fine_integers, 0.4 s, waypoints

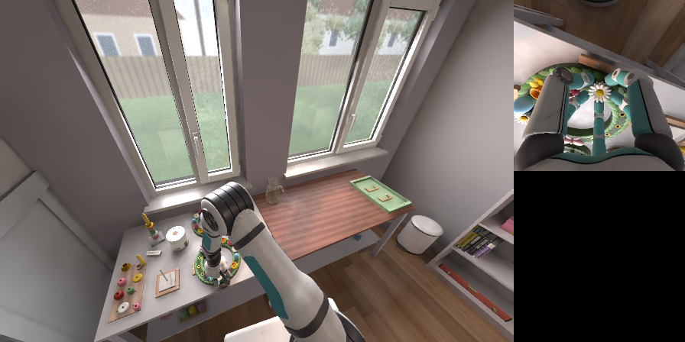R 460 245 41, 0 0 -100, 44 90 0, 36, tips 0 -28 146, 26 -8 146, 15 21 145, -15 19 145, -24 -8 145. Camera 27 166 964, 79 -22 -57, -26 -96 0
45965,24458,4061,-7117,-30576,37,3644,0,-2769,14576,2622,-787,14586,1537,2135,14538,-1516,1947,14526,-2388,-844,14526

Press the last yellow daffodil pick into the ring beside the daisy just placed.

46242,23775,8597,-6859,-30632,68,3971,0,-2876,14669,2836,-909,14679,1738,2310,14626,-1690,2342,14629,-2704,-965,14628
